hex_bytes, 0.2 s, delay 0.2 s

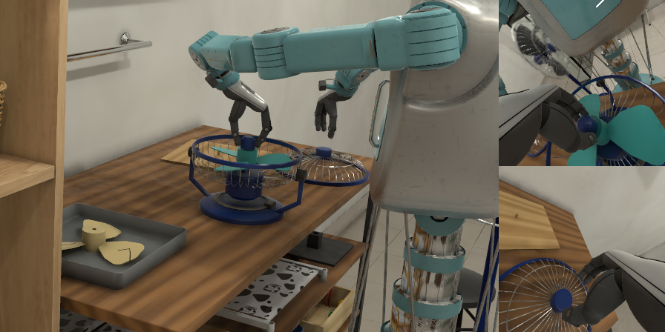R 255 522 2201, 0 100 0, -29 0 96, 60, tips 15 9 124, 21 84 125, 4 84 125. L 39 472 1823, -1 100 -1, -98 -1 -18, 28, tips 15 -25 124, 22 -68 125, 4 -67 126. Base. Camera 642, 2 28 96, 100 -9 0

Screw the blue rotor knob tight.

8008008008008008006048008008008008008008008008007FA7FD7FF80381632B9AD80182E8008057B68028017AC803800800800
